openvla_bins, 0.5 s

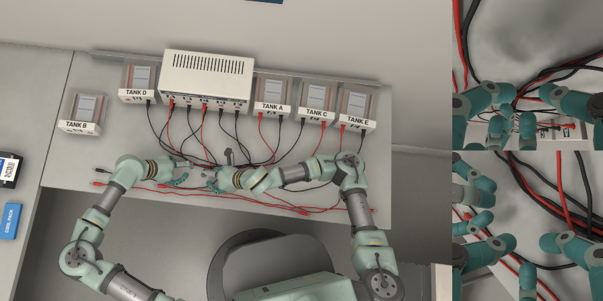R -60 93 1210, -67 0 74, 69 36 62, 26, tips 0 -21 146, 18 11 146, -18 11 146. L -141 64 1214, 62 4 78, -59 -64 50, 26, tips 0 21 146, 18 -11 146, -18 -10 147. Base. Camera 1242, 0 -25 -97

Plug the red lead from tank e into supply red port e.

158 123 131 128 128 128 46 128 128 128 128 128 128 128 128 128 128 128 128 128 128 128 46 128 128 128 128 128 128 128 128 128 128 128 128
